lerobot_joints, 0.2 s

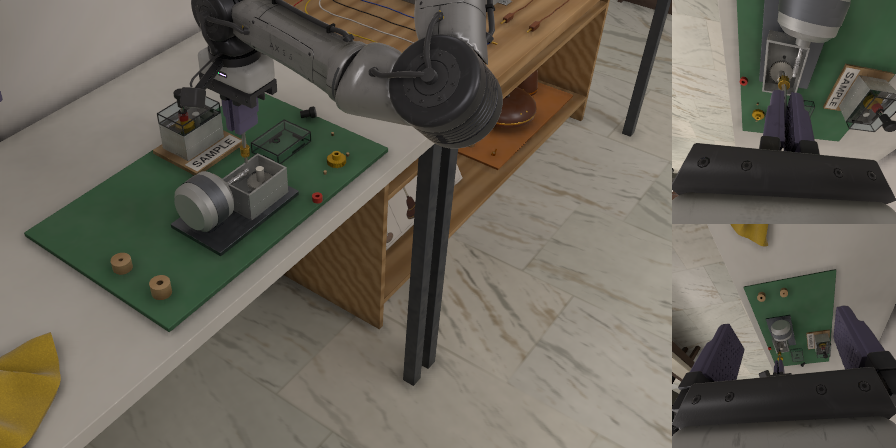R joints 85 9 -87 68 -95 91 -121, 609 1 370, 0 0 -100, 0 -100 0, 94. L joints 47 32 -92 129 47 -93 96, 275 81 171, 0 0 -100, 0 -100 0, 5. Torso joints 514. Camera 950 783 833, -58 -46 -67, -61 79 -1
{"right_j1.pos": 85.1, "right_j2.pos": 8.9, "right_j3.pos": -86.5, "right_j4.pos": 67.8, "right_j5.pos": -95.5, "right_j6.pos": 90.7, "right_j7.pos": -121.3, "right_grip.pos": 100, "left_j1.pos": 47.4, "left_j2.pos": 32.3, "left_j3.pos": -91.6, "left_j4.pos": 128.8, "left_j5.pos": 46.8, "left_j6.pos": -93.5, "left_j7.pos": 95.7, "left_grip.pos": 5, "t1.pos": 513.9}

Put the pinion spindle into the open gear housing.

{"right_j1.pos": 85.0, "right_j2.pos": 8.9, "right_j3.pos": -86.6, "right_j4.pos": 67.7, "right_j5.pos": -95.6, "right_j6.pos": 90.6, "right_j7.pos": -121.3, "right_grip.pos": 100, "left_j1.pos": 45.6, "left_j2.pos": 32.1, "left_j3.pos": -94.1, "left_j4.pos": 124.7, "left_j5.pos": 43.5, "left_j6.pos": -89.4, "left_j7.pos": 94.2, "left_grip.pos": 0, "t1.pos": 515.1}
